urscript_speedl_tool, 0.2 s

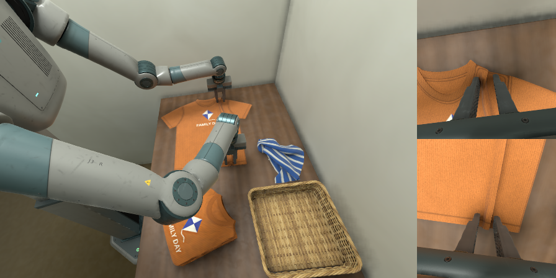R 8 749 442, 0 100 0, 100 0 7, 29. L -20 747 873, -1 98 20, 100 0 7, 28. Base. Camera 764, -10 79 61, 99 12 0

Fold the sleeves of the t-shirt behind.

speedl(in_tool([-0.001, -0.001, 0.000, 0.00, 0.00, 0.00]), a=5) # right
rq_move(199) # right
speedl(in_tool([0.000, 0.000, 0.000, 0.00, 0.00, 0.00]), a=5) # left
rq_move(199) # left
set_base([0.000, 0.000, 0.00])
